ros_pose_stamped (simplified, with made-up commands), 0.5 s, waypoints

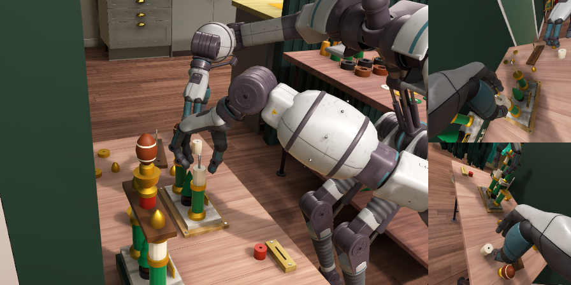R 602 -194 111, 0 0 -100, 69 72 0, 46, tips 22 24 153, 33 91 155, 9 91 155. L 738 149 181, -2 -4 -100, -70 72 -2, 41, tips 22 -26 153, 33 -88 155, 9 -88 154. Base. Camera 1096 944 698, -39 -79 -47, -91 41 6
right_pose: {position: {x: 0.6025, y: -0.1938, z: 0.1115}, orientation: {x: -0.373, y: -0.928, z: 0.001, w: 0.001}}
right_gripper: {position: 0.0461}
right_thumb: {thumb_x: 0.0215, thumb_y: 0.0245, thumb_z: 0.1533}
right_index: {index_x: 0.0334, index_y: 0.0911, index_z: 0.1547}
right_middle: {middle_x: 0.0091, middle_y: 0.0910, middle_z: 0.1547}
left_pose: {position: {x: 0.7385, y: 0.1489, z: 0.1813}, orientation: {x: 0.375, y: -0.927, z: 0.016, w: 0.016}}
left_gripper: {position: 0.0414}
left_thumb: {thumb_x: 0.0217, thumb_y: -0.0263, thumb_z: 0.1534}
left_index: {index_x: 0.0334, index_y: -0.0883, index_z: 0.1545}
left_middle: {middle_x: 0.0093, middle_y: -0.0879, middle_z: 0.1543}
base: {forward: 0.0000, left: 0.0000, turn_left: 0.000}

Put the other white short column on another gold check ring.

right_pose: {position: {x: 0.5945, y: -0.1961, z: 0.0826}, orientation: {x: -0.383, y: -0.924, z: 0.000, w: -0.001}}
right_gripper: {position: 0.0463}
right_thumb: {thumb_x: 0.0214, thumb_y: 0.0247, thumb_z: 0.1533}
right_index: {index_x: 0.0334, index_y: 0.0910, index_z: 0.1547}
right_middle: {middle_x: 0.0091, middle_y: 0.0909, middle_z: 0.1548}
left_pose: {position: {x: 0.7271, y: 0.1788, z: 0.2587}, orientation: {x: 0.350, y: -0.936, z: 0.008, w: 0.013}}
left_gripper: {position: 0.0393}
left_thumb: {thumb_x: 0.0217, thumb_y: -0.0277, thumb_z: 0.1534}
left_index: {index_x: 0.0334, index_y: -0.0873, index_z: 0.1545}
left_middle: {middle_x: 0.0092, middle_y: -0.0875, middle_z: 0.1542}
base: {forward: 0.0001, left: 0.0000, turn_left: 0.000}
